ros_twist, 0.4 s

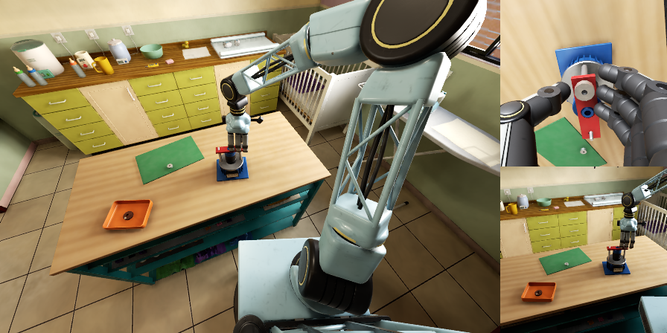R 603 225 194, 1 0 -100, -100 10 -1, 34, tips 0 -30 176, 30 27 178, 0 27 178, -30 27 178. Camera 15 200 784, 61 -2 -79, -4 -100 0

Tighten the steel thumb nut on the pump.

twist: {linear: {x: 0.000, y: 0.000, z: 0.001}, angular: {x: -0.02, y: -0.01, z: 1.56}}
gripper: {position: 0.027}
thumb: {thumb_x: 0.000, thumb_y: 0.010, thumb_z: 0.000}
index: {index_x: 0.000, index_y: -0.009, index_z: 0.000}
middle: {middle_x: 0.000, middle_y: -0.010, middle_z: 0.000}
ring: {ring_x: 0.000, ring_y: -0.009, ring_z: 0.000}
